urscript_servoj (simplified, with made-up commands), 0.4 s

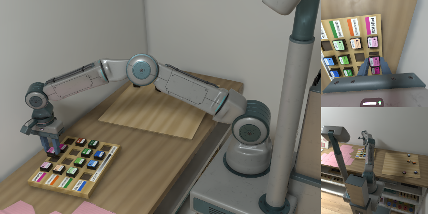R joints -15 60 28 52 -25 73 -66, 676 300 67, 1 0 -100, 97 22 1, 32. Torso joints 506. Base. Camera -219 945 877, 46 -70 -54, -85 -52 -5
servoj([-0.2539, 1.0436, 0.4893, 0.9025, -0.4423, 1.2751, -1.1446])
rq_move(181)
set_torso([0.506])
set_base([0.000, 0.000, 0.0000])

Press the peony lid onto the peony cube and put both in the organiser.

servoj([-0.2531, 1.0571, 0.4835, 0.9247, -0.4461, 1.2405, -1.1375])
rq_move(208)
set_base([0.000, 0.000, -0.0001])
